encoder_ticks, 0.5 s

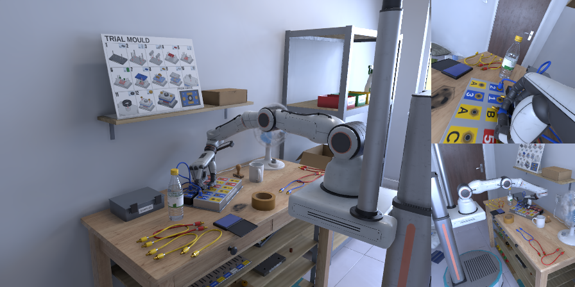R joints 9 80 37 -102 -112 112, 689 49 40, -31 14 -94, -3 99 15, 0, tips 25 52 153, 26 83 156, 9 63 90, -14 59 81, -31 59 73. Torso joints 555. Base. Camera -311 1085 641, 65 -71 -25, -74 -67 0
2151,2955,2468,884,770,3317,0,25,52,153,26,83,156,9,63,90,-14,59,81,-31,59,73,555,0,0,2048

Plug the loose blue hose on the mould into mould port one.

2150,2948,2475,884,770,3317,0,25,56,152,26,80,155,9,64,88,-15,60,79,-31,60,72,555,0,0,2048
